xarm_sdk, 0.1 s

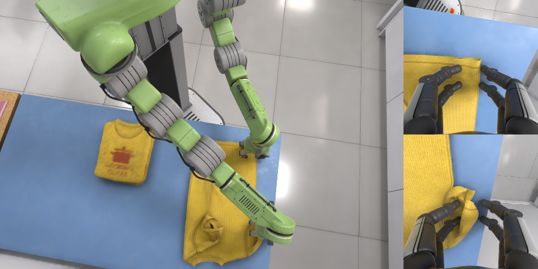R 684 -148 816, 0 0 -100, 73 69 0, 34, tips 18 -25 146, 18 25 147, -18 25 147, -18 -25 146. L 451 34 816, 0 0 -100, 73 69 0, 33, tips 19 24 147, 18 -24 146, -18 -24 146, -18 24 146. Base. Camera 534 -312 2000, -22 20 -95, 69 73 -1
right.set_servo_cartesian([683.8, -148.1, 815.9, -179.9, 0.2, 133.4])
right.set_gripper_position(232)
right.move_thumb(18.3, -25.5, 146.3)
right.move_index(18.4, 25.0, 146.8)
right.move_middle(-18.4, 25.4, 146.7)
right.move_ring(-18.4, -25.3, 146.3)
left.set_servo_cartesian([451.4, 34.4, 815.8, -179.8, 0.2, 133.3])
left.set_gripper_position(221)
left.move_thumb(18.7, 24.4, 146.6)
left.move_index(18.4, -24.4, 146.4)
left.move_middle(-18.4, -24.3, 146.4)
left.move_ring(-18.4, 24.5, 146.5)
base.move(0.0, 0.0, 0.0)

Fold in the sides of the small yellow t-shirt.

right.set_servo_cartesian([683.5, -148.3, 811.5, -180.1, 0.1, 133.4])
right.set_gripper_position(180)
right.move_thumb(18.3, -21.8, 147.1)
right.move_index(18.4, 20.6, 146.8)
right.move_middle(-18.4, 21.0, 146.7)
right.move_ring(-18.4, -21.5, 147.1)
left.set_servo_cartesian([449.4, 34.2, 812.3, -180.1, 0.0, 133.3])
left.set_gripper_position(161)
left.move_thumb(18.7, 20.2, 146.6)
left.move_index(18.4, -19.4, 146.4)
left.move_middle(-18.4, -19.9, 146.4)
left.move_ring(-18.4, 20.0, 146.4)
base.move(0.2, 0.1, 0.0)
